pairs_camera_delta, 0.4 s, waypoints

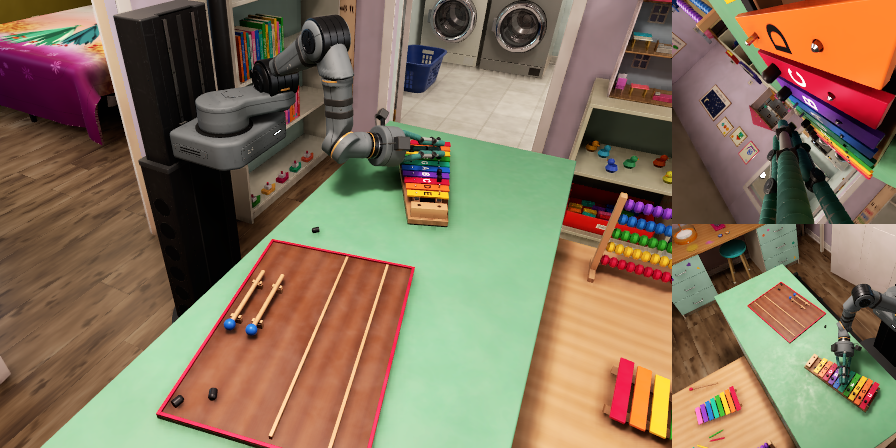R 272 -201 1282, 88 -4 48, -22 85 48, 15. Base. Camera 665, 2 -81 -58

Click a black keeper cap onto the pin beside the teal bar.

position x=+1 y=+0 z=+3 rotation rx=+0.0 ry=+0.3 rz=-0.4 grip=-7 | base forward=+0 left=+0 turn_left=+0.0
